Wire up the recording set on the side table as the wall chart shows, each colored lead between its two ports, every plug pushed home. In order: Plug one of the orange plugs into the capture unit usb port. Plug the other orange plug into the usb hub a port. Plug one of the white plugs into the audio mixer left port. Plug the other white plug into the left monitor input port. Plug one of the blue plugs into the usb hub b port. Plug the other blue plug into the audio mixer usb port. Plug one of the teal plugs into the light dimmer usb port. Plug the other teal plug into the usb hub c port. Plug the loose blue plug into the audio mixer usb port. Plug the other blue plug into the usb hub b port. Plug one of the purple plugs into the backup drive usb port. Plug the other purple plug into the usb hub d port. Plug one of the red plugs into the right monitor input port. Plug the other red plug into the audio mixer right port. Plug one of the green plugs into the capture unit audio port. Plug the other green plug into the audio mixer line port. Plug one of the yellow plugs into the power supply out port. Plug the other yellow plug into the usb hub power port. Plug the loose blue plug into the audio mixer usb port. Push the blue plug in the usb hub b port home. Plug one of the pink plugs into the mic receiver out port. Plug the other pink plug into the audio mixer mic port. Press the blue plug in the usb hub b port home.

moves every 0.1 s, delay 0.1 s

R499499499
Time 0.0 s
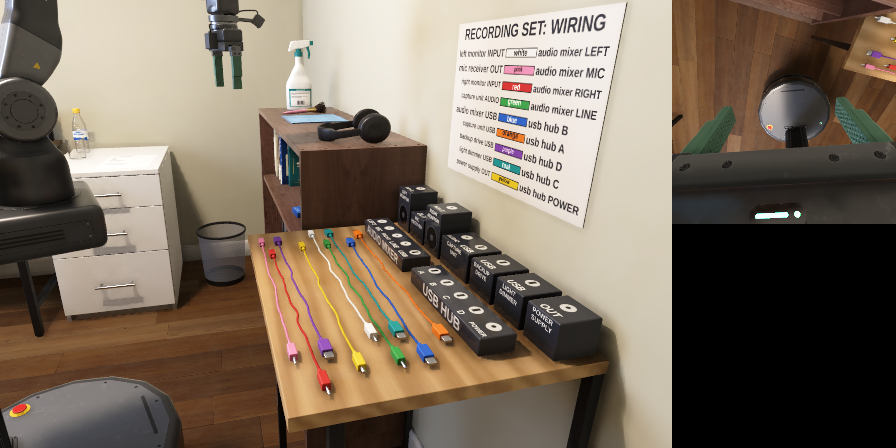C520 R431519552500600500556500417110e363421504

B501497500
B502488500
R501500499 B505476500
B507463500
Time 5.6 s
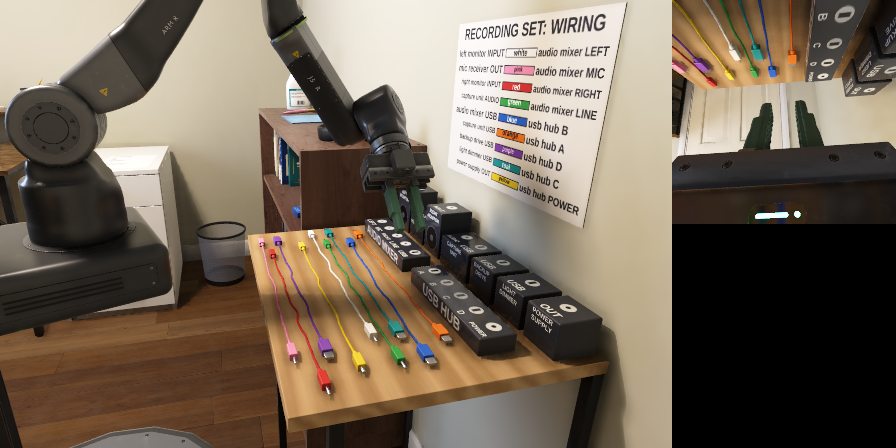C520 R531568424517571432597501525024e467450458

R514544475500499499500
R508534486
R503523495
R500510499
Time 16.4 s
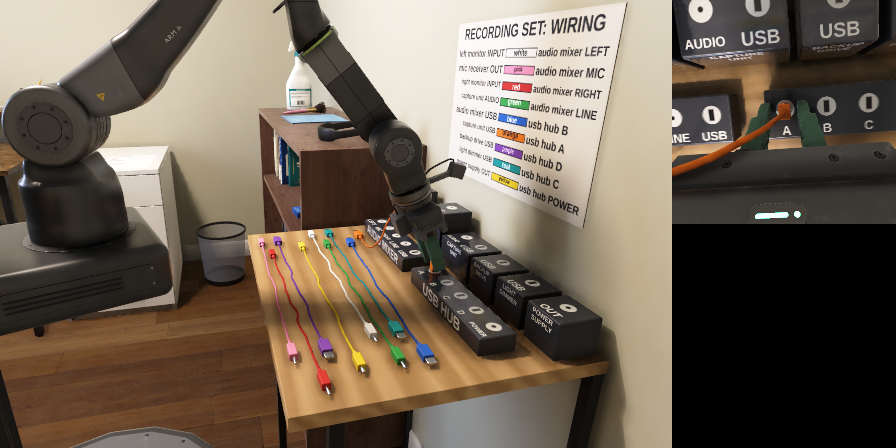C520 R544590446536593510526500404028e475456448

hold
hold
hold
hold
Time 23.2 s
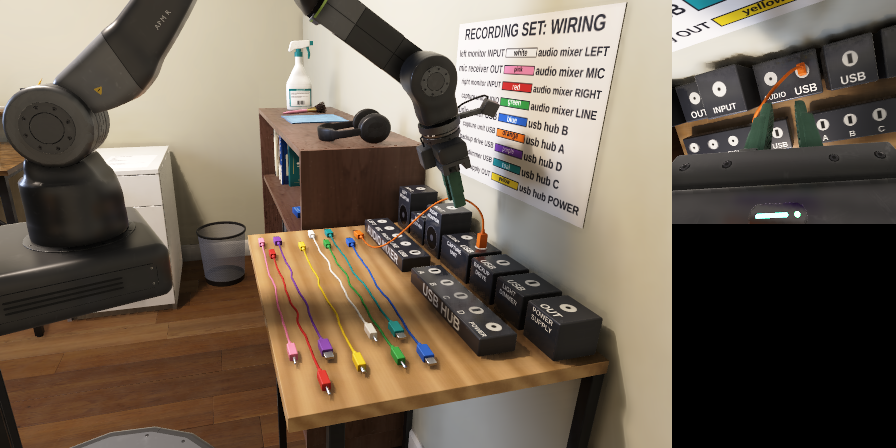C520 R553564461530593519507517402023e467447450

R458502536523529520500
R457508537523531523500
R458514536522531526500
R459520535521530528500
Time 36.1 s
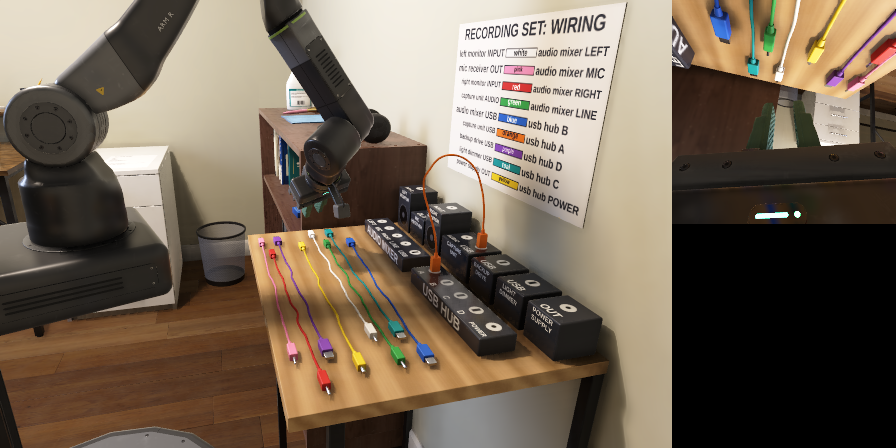C520 R486581494480571567412518456020e468449454

R501513505497512510500
R500508501498507506500
hold
R499500500500501501500
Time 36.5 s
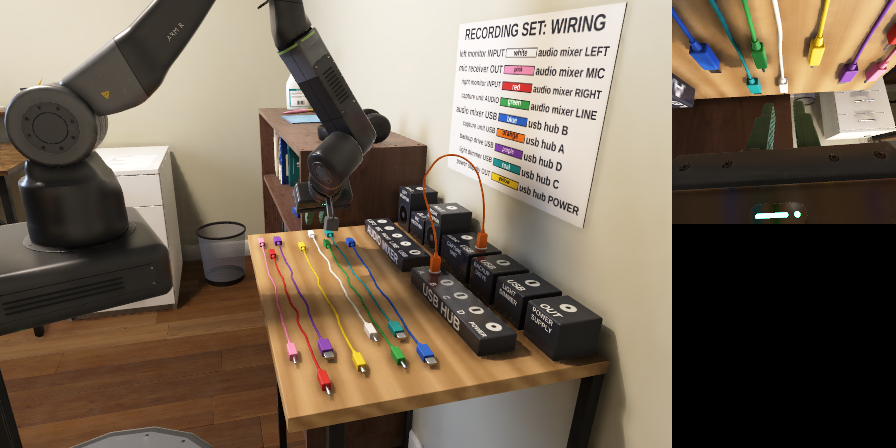C520 R487587497481571568404501472020e471454457

hold
hold
R498504504
R497510510
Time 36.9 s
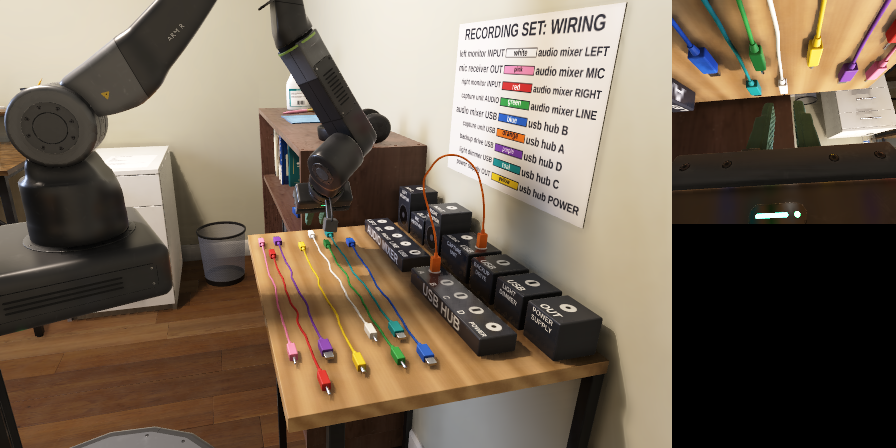C520 R487587497480571568404500473020e472455457

R495517517
R494520520
R494518518
R495513513
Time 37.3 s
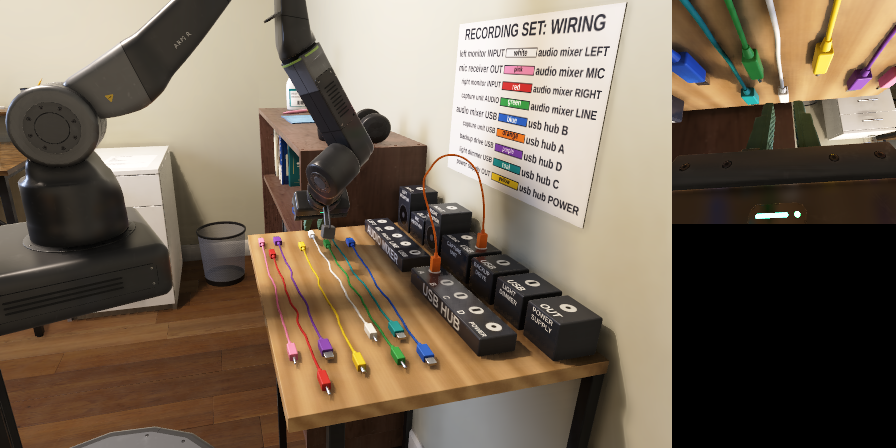C520 R485594504480571568404500473020e474460463

R497506506
hold
hold
R499500500500500500480
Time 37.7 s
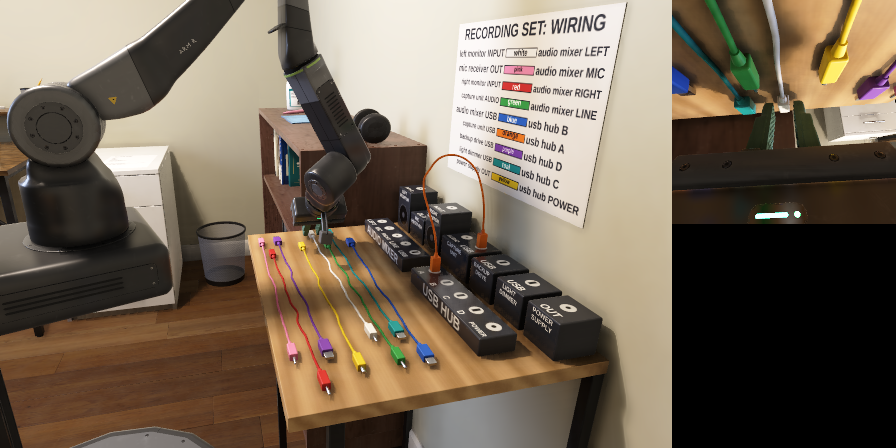C520 R484597507480571568404500473020e476463466

R499500500
hold
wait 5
R499492500501499498500
R499483500501498496500
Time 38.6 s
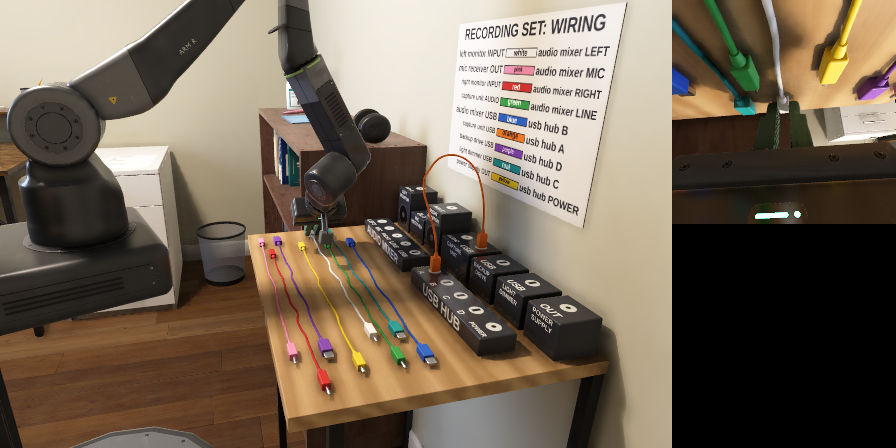C520 R484597507480571568404500473011e476463466

R500469499501495492500
R501460499502491488500
R504459499503486480500
R508465498503481473500
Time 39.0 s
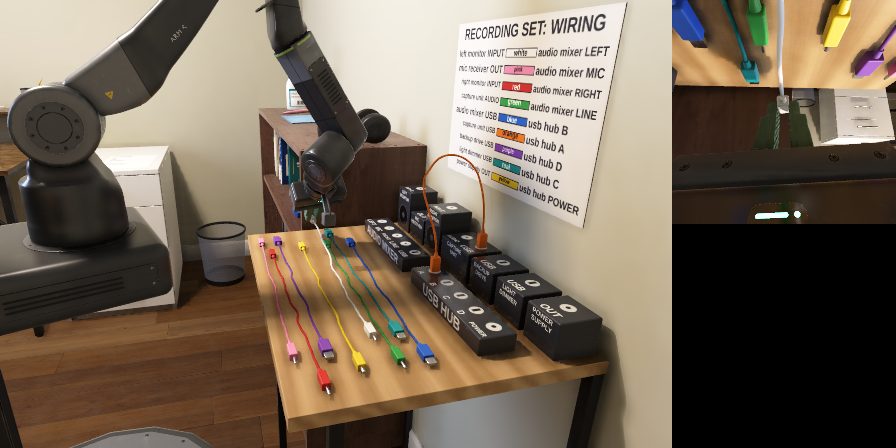C520 R485586507483572568407511466011e468453463

R511474498502477468500
R513481498502476467500
R515486499501476467500
R517488499500476467500
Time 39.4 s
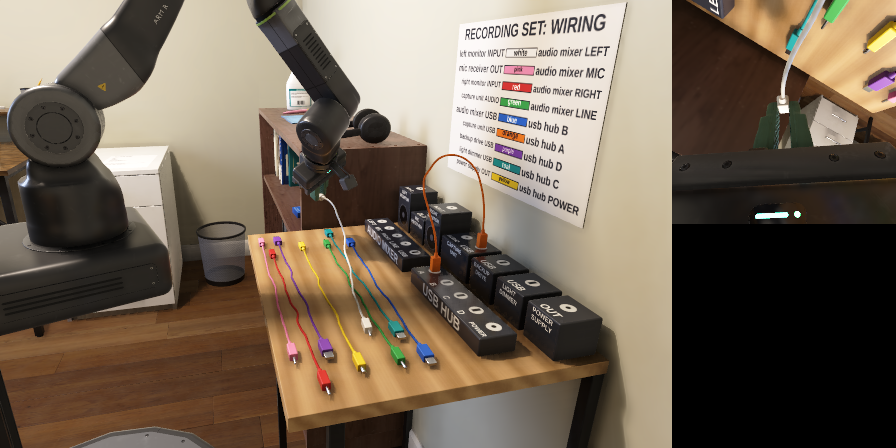C520 R489574506495574567435548441011e458443460

R519490500498476466500
R521492501497476466500
R523495503496476467500
R525498504495476467500
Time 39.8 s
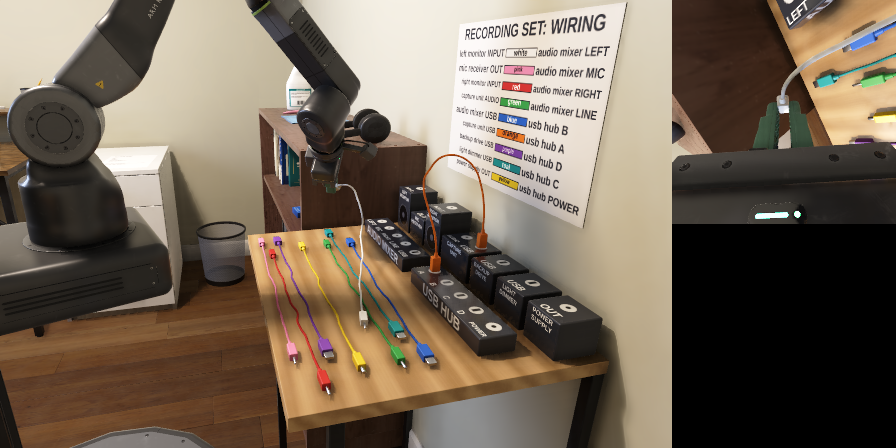C520 R498570506508575566489566426011e455440458

R527501506494476467500
R529502507493476467500
R530503507491476467500
R530504507490476468500
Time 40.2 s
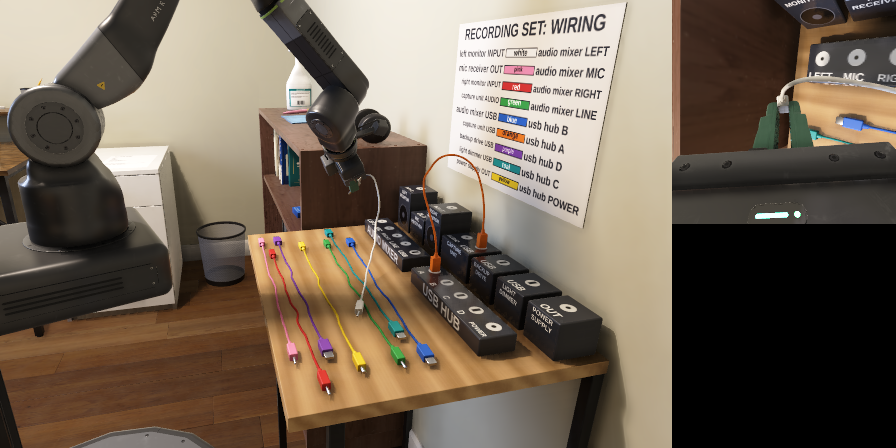C520 R510570509521574564546551427011e457442460

R529506507490478470500
R526510507491480473500
R518519505493486480500
R510527502495492487500
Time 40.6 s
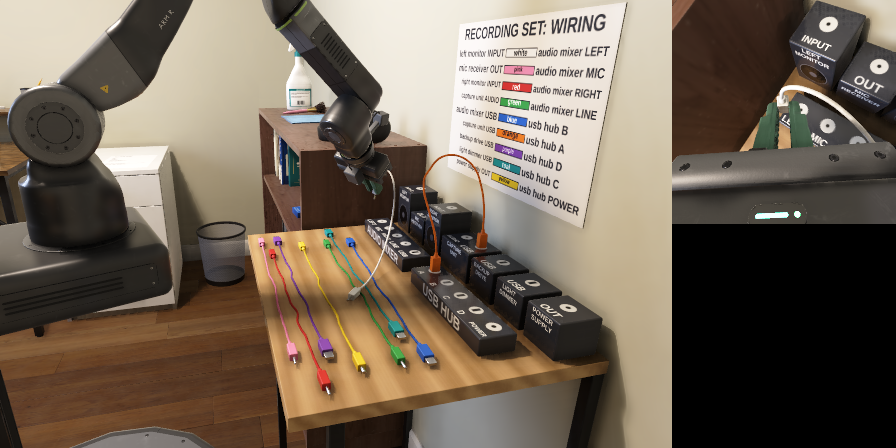C520 R522573512532571562582512444011e462447462

R504526500498496494500
R501519500
R499510500
hold
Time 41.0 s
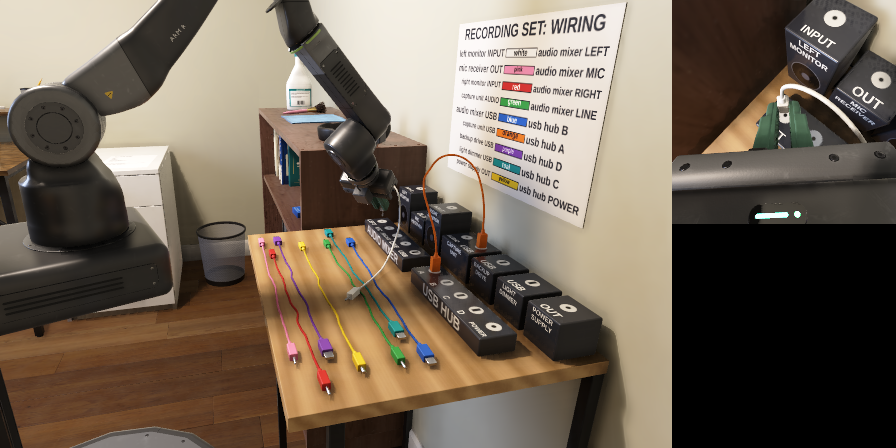C520 R525584513535570562587500450011e470455463

hold
R499499499
hold
R499502500
R499504500
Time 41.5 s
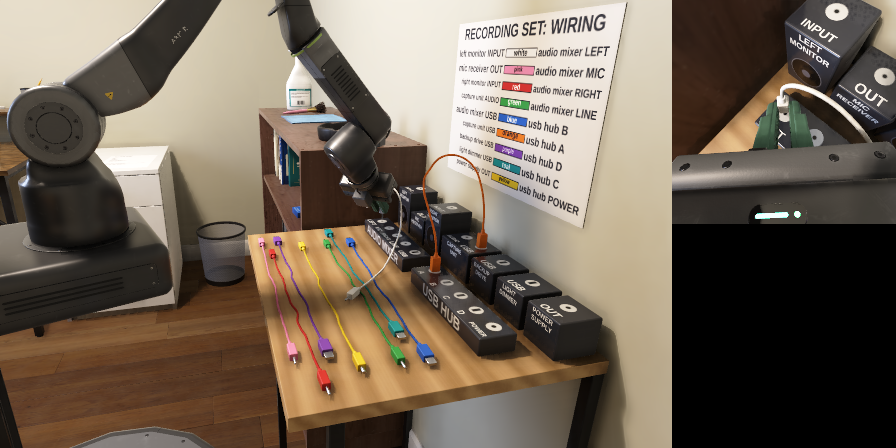C520 R525585512535570562587501450011e470456463

R499505500
R499505499
R499505499
R499505500
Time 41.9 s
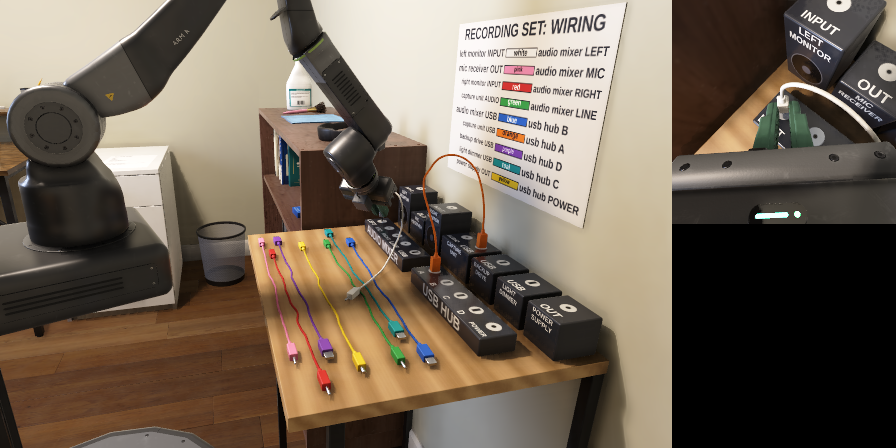C520 R525587512535570562587500450011e472457464

R499506500
R499507500
R499507500
R499508500499500500500
